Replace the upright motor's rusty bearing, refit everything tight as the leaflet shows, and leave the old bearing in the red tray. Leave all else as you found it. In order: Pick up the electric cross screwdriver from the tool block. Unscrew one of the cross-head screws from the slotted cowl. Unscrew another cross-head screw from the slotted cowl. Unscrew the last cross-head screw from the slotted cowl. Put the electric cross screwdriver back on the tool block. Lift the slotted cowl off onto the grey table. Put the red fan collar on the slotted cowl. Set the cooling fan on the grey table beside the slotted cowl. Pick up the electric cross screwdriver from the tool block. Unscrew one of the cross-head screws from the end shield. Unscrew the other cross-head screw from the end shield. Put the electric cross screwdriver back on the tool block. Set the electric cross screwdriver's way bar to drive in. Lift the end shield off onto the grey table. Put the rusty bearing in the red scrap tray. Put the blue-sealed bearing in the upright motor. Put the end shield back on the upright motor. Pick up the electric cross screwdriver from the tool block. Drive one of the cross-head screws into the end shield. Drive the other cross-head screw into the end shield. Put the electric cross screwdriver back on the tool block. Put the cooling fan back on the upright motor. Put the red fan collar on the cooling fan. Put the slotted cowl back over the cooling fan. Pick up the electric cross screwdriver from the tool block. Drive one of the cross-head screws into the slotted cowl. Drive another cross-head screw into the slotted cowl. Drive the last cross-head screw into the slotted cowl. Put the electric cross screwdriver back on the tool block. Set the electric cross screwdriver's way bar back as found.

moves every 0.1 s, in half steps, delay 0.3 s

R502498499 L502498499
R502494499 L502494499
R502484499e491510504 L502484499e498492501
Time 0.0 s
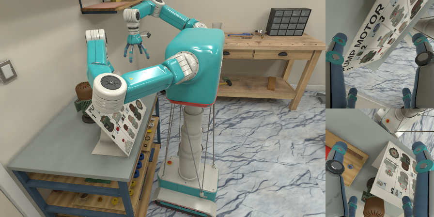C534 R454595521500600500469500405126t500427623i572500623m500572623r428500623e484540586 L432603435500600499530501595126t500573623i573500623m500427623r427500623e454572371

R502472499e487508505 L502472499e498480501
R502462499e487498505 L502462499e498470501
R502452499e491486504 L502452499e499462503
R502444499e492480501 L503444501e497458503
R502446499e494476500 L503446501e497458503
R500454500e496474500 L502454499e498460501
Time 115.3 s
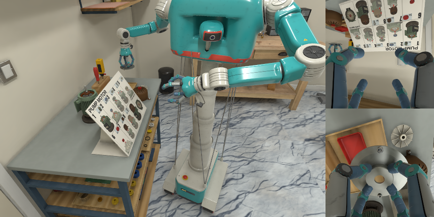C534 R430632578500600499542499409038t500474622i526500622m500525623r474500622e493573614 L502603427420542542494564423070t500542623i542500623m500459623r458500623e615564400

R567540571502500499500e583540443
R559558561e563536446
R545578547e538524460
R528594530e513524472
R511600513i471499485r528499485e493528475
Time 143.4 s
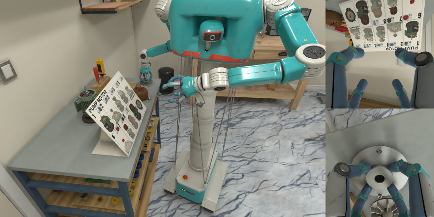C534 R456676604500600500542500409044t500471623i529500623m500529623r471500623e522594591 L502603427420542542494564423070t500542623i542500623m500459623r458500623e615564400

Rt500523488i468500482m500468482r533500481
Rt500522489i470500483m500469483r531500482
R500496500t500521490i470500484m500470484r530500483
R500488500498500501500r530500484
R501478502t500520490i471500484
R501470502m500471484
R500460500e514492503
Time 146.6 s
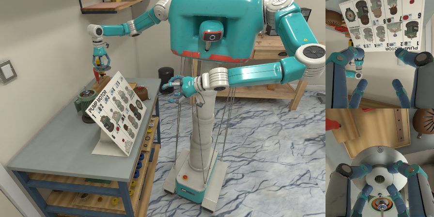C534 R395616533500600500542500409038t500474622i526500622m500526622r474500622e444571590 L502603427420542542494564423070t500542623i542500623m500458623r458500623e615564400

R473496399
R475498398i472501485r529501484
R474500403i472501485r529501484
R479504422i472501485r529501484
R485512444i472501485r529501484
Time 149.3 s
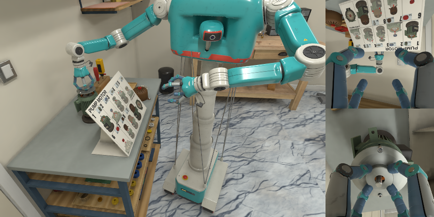C534 R381629490500600500543500410038t500474622i526500622m500526622r474500622e428577546 L502603427420542542494564423070t500542623i542500623m500458623r458500623e615564400

Ri472502485r529502484
Ri472502485r529502484
Ri472502485r529502484
R501498502i472502485r529502484
R501502502498502501500i472502485r529502484
R501506502i472502485r529502484
R501508502i472502485r529502484
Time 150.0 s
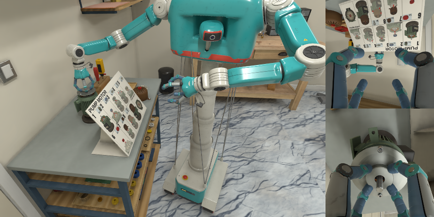C534 R381631490500600500543500410038t500474622i526500622m500526622r474500622e428577546 L502603427420542542494564423070t500542623i542500623m500458623r458500623e615564400

R500506500i472502485r529502484
R500506500i472502485r529502484
R501504502i472502485m501471484r529502484
R501504502i472503485m501471484r529503484
R501504502t500511496i485501494m500484494r516501494
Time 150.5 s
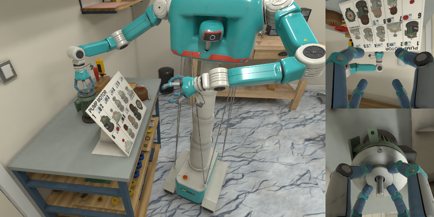C534 R381633490500600500542500409038t500474622i526500622m500526622r474500622e429578546 L502603427420542542494564423070t500542623i542500623m500459623r458500623e615564400

Rt500499500i499500500m500499500r501500500
Rt500498500i501500500m500501500r499500500
Rt500498500i502500500m500502500r498500500
Rt500497500i503500500m500503500r497500500
Rt500493500i507500500m500507500r492500500
Ri509500500m500508500
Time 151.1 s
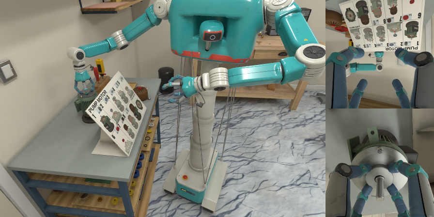C534 R381634490500600500542500409042t500472622i528500623m500528623r472500623e429579545 L502603427420542542494564423070t500542623i542500623m500459623r458500623e615564400

Ri510500500m500506500
Rt500498500i508500501
Ri507500501
hold
Ri504500501
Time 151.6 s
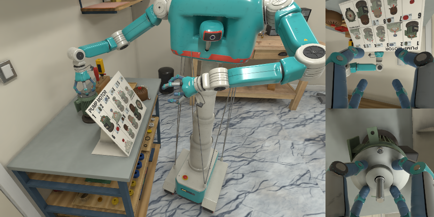C534 R381635490500600500542500409057t500465622i536500622m500535623r465500623e429579545 L502603427420542542494564423070t500542623i542500623m500459623r458500623e615564400

hold
Ri502500501
R503494501
R503486501i501500501
R501476502i498500500
R499466503t500499501i497500500
R501464502i497500500
R500470500
R500480500
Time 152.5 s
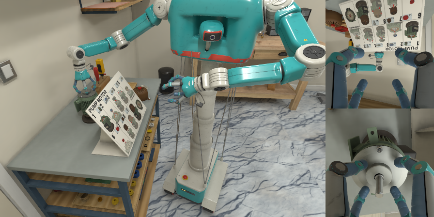C534 R381632490500600500542500409058t500465623i540500624m500536623r464500623e428578546 L502603427420542542494564423070t500542623i542500623m500458623r458500623e615564400

hold
R501496502
hold
hold
R501484502
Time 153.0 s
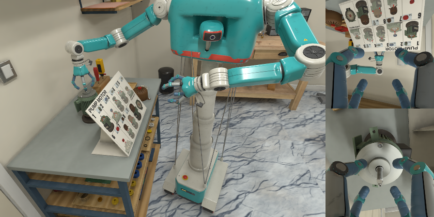C534 R381626490500600500542500409059t500464623i537500623m500536623r464500623e427576547 L502603427420542542494564423070t500542623i542500623m500459623r458500623e615564400

R501468502
R501444502
R500432506
R498442524502504499500
R499462548502506499500m500501501
R495482577500512500500
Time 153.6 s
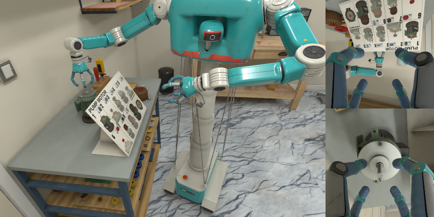C534 R381620490500600500542500409059t500464623i537500623m500536623r464500623e426574548 L502603427420542542494564423070t500542623i542500623m500459623r458500623e615564400

R494492598500516500500e517500575
R493496607499516498500
R494498609500516500500
R493498607500516500500
R492498605500516500500
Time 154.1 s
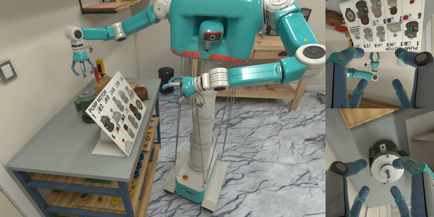C534 R380611506500600500534500406060t500464623i537500623m500537624r464500623e427570560 L502603427420542542494564423070t500542623i542500623m500459623r458500623e615564400

R491498608502516499500
R492498610502516499500
R491498608500516500500
R491498608500518500500
R493498607502516499500
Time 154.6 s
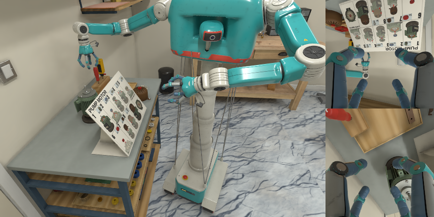C534 R378612535500600500519500402060t500464623i537500623m500537624r464500623e434567580 L502603427420542542494564423070t500542623i542500623m500459623r458500623e615564400

R494498609502516499500
R493498607501516502500
R492498605501516502500
R494500598502516499500
R496506585502514499500
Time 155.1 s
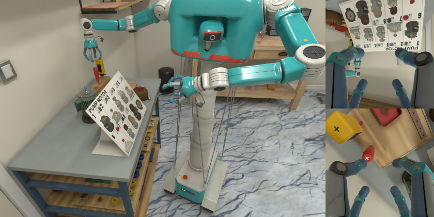C534 R376612564501600500504500400060t500464623i537500623m500537624r464500623e442564592 L502603427420542542494564423070t500542623i542500623m500458623r458500623e615564400

R496514557500510500500
R498518529
R499512509
hold
hold
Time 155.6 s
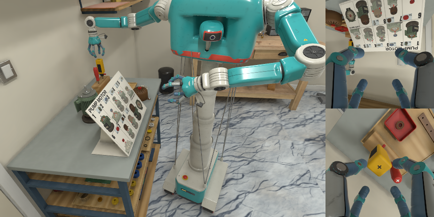C534 R374613587500600499491499400060t500464623i537500623m500537624r464500623e446562597 L502603427420542542494564423070t500542623i542500623m500458623r458500623e615564400

hold
hold
hold
hold
hold
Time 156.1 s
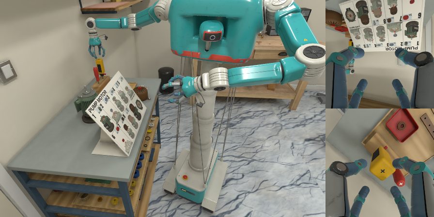C534 R374615588500600500491500400060t500464623i537500623m500537624r464500623e446563597 L502603427420542542494564423070t500542623i542500623m500458623r458500623e615564400

R506512498501500502500
R509526495
R506546498
R502564499
R500574500
R498570501t500505500i495500500m500495500r504500501
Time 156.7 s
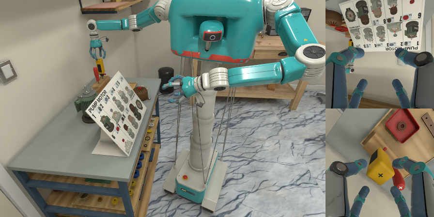C534 R375619588500600500491500400060t500464623i537500623m500537624r464500623e447565597 L502603427420542542494564423070t500542623i542500623m500459623r458500623e615564400

R501554502t500506500i489500500m500489500r510500501
R501536502i494500500m500494500
R501518502t500506500i494500500m500494500r506500500
Rt500502499i497500499m500497499r503500499
Rt500506498i490500497m500490497r510500497
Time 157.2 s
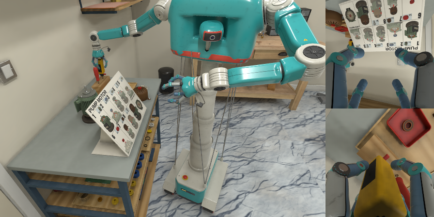C534 R375637588500600500491500400050t500468623i531500624m500531624r469500624e447572593 L502603427420542542494564423070t500542623i542500623m500458623r458500623e615564400

Rt500511496i483500493m500482493r518500493
Rt500514495i480500491m500478491r523500490
Rt500509497i485500494m500483493r519500492
Rt500507497i487500495m500485494r517500493
Ri488500495m500486494r516500493
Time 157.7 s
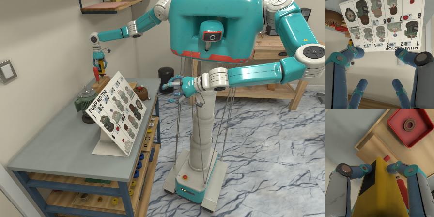C534 R375639588500600500491500400037t500475622i524500622m500526623r474500623e447573592 L502603427420542542494564423070t500542623i542500623m500459623r458500623e615564400

R500494500t500506498i489500496m500487495r514500494
R500484500
R501470502t500509497i485500494m500483493r519500492
R503446501t500518491i473500485m500471484r530500483
R504428499t500524487i466500478m500464477r537500476
R503412497500498500500t500524486i466500477m500464476r537500475
R506406493500496500500r537500476
R522422479500490500500t500523487
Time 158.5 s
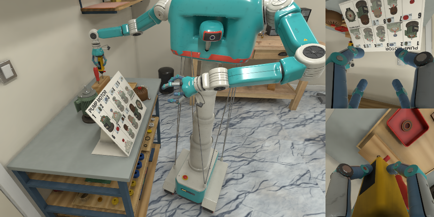C534 R375631588500600500491500400036t500476622i524500622m500525622r474500622e447571594 L502603427420542542494564423070t500542623i542500623m500459623r458500623e615564400

R538440460500482500500
R552452440500474500500
R555454424500466500500
R547458410500464500500
R536462401499464498500e482474496
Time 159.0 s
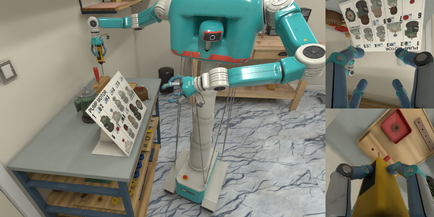C534 R381612581499600500501500400035t500476621i523500621m500525622r474500622e451563600 L502603427420542542494564423070t500542623i542500623m500459623r458500623e615564400

R522470393499464498500e463470482
R511478391499464498500e453480466
R504480390500464500500e446486454
R502480390500466500500e448484451
R502480390498466501500
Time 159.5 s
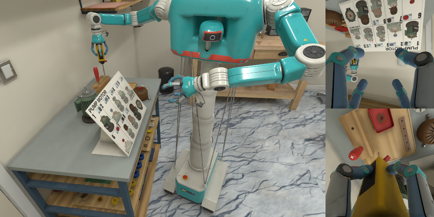C534 R391603555500600501534501406035t500476621i523500621m500525622r474500622e449559601 L502603427420542542494564423070t500542623i542500623m500458623r458500623e615564399

R500480393497466499500
R500480393499466498500
R500480391500466500500
R502480390498466501500
R502478390498466501500e460502410
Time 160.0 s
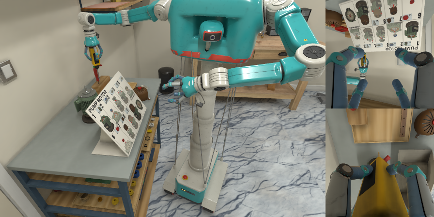C534 R390599526500600501562500422035t500476621i523500621m500525622r474500622e434554586 L502603427420542542494564423070t500542623i542500623m500458623r458500623e615564399

R500478391498466501500e466514404
R497480394498468501500e472510404
R490484410498472501500e478496414
R477488427498474501500e485494425
R456492446498474501500
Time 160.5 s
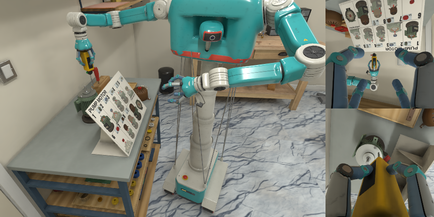C534 R390595496500600501584501446035t500476621i523500621m500525622r474500622e422553563 L502603427420542542494564423070t500542623i542500623m500458623r458500623e615564399

R445496461498476501500
R457502476500484500500
R476508488500492500500
R490504497
hold
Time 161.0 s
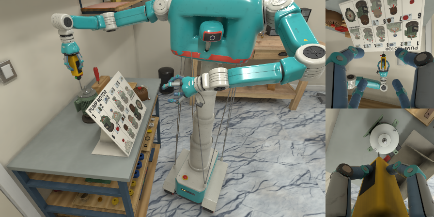C534 R380594479500600501594500467035t500476621i523500621m500525622r474500622e418552542 L502603427420542542494564423070t500542623i542500623m500458623r458500623e615564399

R501494504499500503500
hold
hold
hold
Ri466501478r537501477
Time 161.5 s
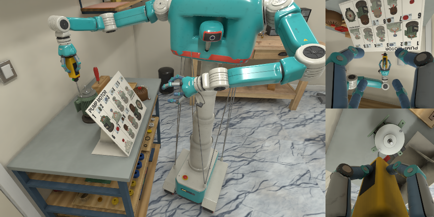C534 R377595478499600500595501469035t500476621i523500621m500525622r474500622e418553538 L502603427420542542494564423070t500542623i542500623m500458623r458500623e615564399

Ri466501478r537501477
Ri466501478r537501477
Ri466501478r537501477
Ri466501478r537501477
Ri466501478r537501477
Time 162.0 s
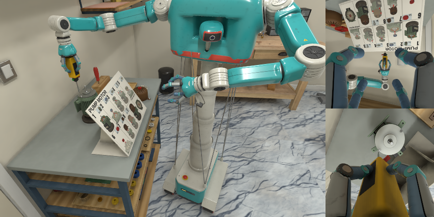C534 R377595478499600500595501469035t500476621i523500621m500525622r474500622e418553538 L502603427420542542494564423070t500542623i542500623m500459623r458500623e615564399

Ri466501478r537501477
R502494506499500498500i466501478r537501477
R502496512i466501478r537502477
R503500514i466502478r537502477
R503502507i466502478r537502477
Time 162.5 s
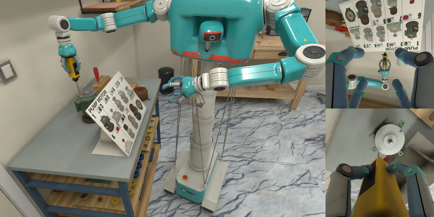C534 R377595479499600500595501469035t500476621i523500621m500525622r474500622e418553538 L502603427420542542494564423070t500542623i542500623m500459623r458500623e615564399

R501502504i466502478r537502477
R501506502i466502478r537502477
R501510502i466502478r537502477
R503512501i466502478r537502477
R503510503i466502478r537502477
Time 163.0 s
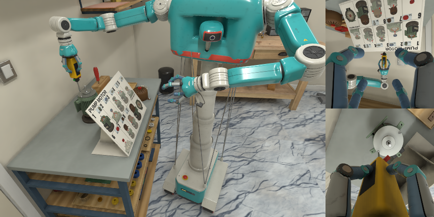C534 R378597480500600500595500469035t500476621i523500621m500525622r474500622e418553540 L502603427420542542494564423070t500542623i542500623m500459623r458500623e615564399

R503510503499498498500i466502478r537502477
R501510502i466502478r537502477
Ri466502478r537502477
R501510502i466502478r537502477
Ri466502478r537502477
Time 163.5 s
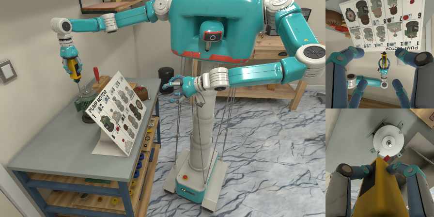C534 R378598480500600499595500469035t500476621i523500621m500525622r474500622e418554540 L502603427420542542494564423070t500542623i542500623m500458623r458500623e615564399

R501512502i466502478r537502477
Ri466502478r537502477
Ri466502478r537502477
R501512502i466502478r537502477
Ri466502478r537502477
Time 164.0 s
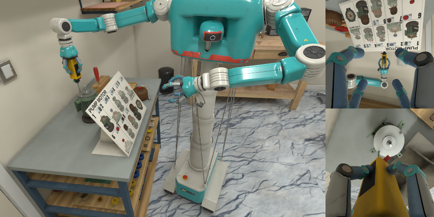C534 R378598480500600499595500469035t500476621i523500621m500525622r474500622e418554540 L502603427420542542494564423070t500542623i542500623m500459623r458500623e615564399

R503512501i466502478r537502477
Ri466502478r537502477
R501514502i466502478r537502477
Ri466502478r537502477
Ri466502478r537502477
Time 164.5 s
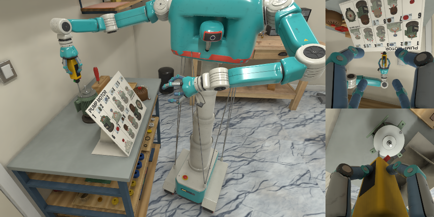C534 R378598480500600499595500469035t500476621i523500621m500525622r474500622e418554540 L502603427420542542494564423070t500542623i542500623m500458623r458500623e615564399

Ri466502478r537502477
Ri466502478r537502477
Ri466502478r537502477
Ri466502478r537502477
Ri466502478r537503477
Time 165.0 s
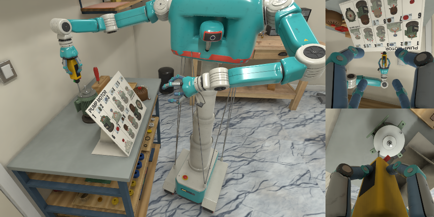C534 R378598480500600499595500469035t500476621i523500621m500525622r474500622e418554540 L502603427420542542494564423070t500542623i542500623m500458623r458500623e615564399

Ri466503478r537503477
Ri466503478r537503477
Ri466503478r537503477
Ri466503478r537503477
Ri466503478r537503477
